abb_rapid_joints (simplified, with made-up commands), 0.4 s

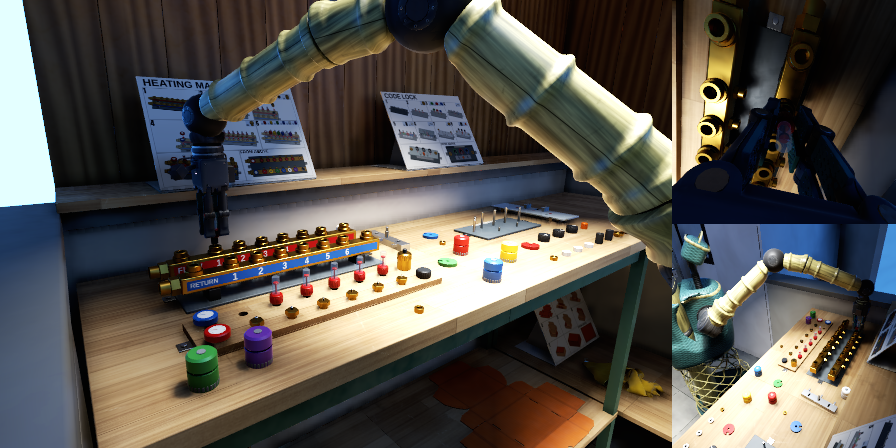R joints 133 7 -28 67 17 -70 -69, 868 -526 1003, 0 0 -100, 62 -79 -1, 21. Torso joints 494. Base. Camera 555 282 1218, 6 -97 -25, -100 -6 0
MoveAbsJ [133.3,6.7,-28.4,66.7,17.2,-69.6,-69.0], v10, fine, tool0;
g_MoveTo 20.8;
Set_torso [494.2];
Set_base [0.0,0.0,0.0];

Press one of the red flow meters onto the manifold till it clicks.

MoveAbsJ [133.0,6.7,-28.2,67.0,17.2,-69.0,-69.0], v20, fine, tool0;
g_MoveTo 0.0;
Set_base [0.1,0.0,0.0];
